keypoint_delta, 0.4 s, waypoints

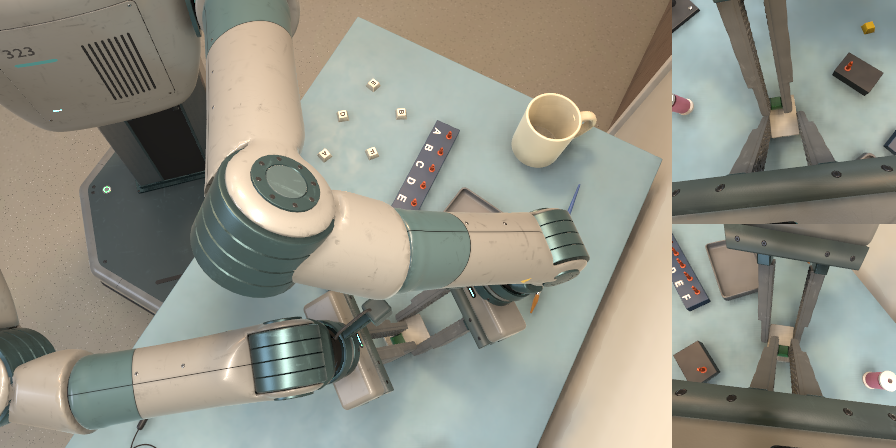R 85 854 148, 52 82 22, 38 0 -92, 17. L 107 879 163, -48 86 -20, -38 0 92, 40. Camera 895, 0 94 34, 100 0 0

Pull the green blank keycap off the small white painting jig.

R500492498506500484494500515 L499509500517501463487501536
